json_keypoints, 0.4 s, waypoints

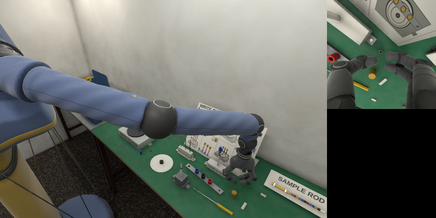R 811 -764 836, -1 0 -100, 71 -71 -1, 18, tips 0 -21 158, 15 19 160, -15 19 160. Base. Camera 183 -1046 1653, 48 70 -52, 80 -59 -5
{"arm": {"points": [812.3, -764.3, 956.4, 798.2, -750.8, 836.6, 824.8, -777.3, 836.3], "thumb": [0.0, -20.8, 158.3], "index": [15.2, 19.3, 160.0], "middle": [-15.2, 19.2, 159.9]}, "base": [0.0, 0.0, 0.000]}

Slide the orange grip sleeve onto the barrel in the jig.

{"arm": {"points": [813.9, -758.1, 918.1, 799.8, -744.9, 798.2, 826.2, -771.3, 798.0], "thumb": [0.0, -21.0, 158.1], "index": [15.2, 19.6, 160.1], "middle": [-15.2, 19.3, 159.8]}}
